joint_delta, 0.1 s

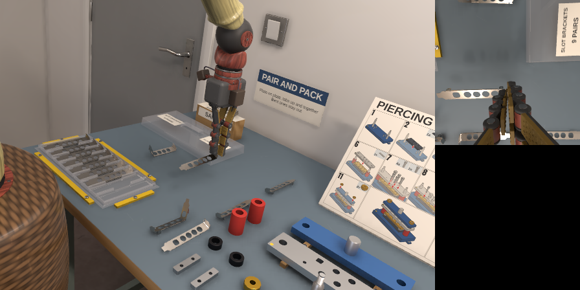R joints 6 14 36 90 -1 40 84, 586 -59 85, 1 -1 -100, 100 2 0, 0. Torso joints 243. Base. Camera -69 -593 485, 70 57 -42, 68 -72 16

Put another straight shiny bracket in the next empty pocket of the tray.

R476438524574503471522499 B500500500
